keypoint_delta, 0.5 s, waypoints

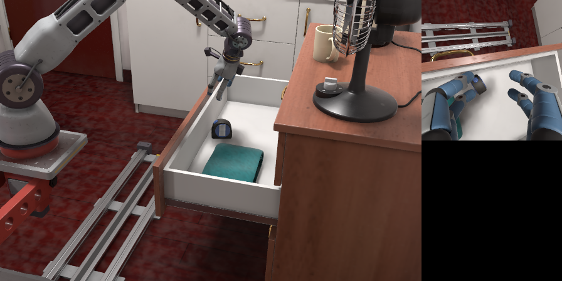R 38 729 1556, -22 90 38, 43 -27 86, 60, tips 18 -38 147, 18 38 147, -18 37 147, -18 -38 147. Camera 916, 0 52 86, 100 -1 0

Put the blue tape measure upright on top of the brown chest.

R572566510484493438417503465t500500500i500499500m500500500r500500500
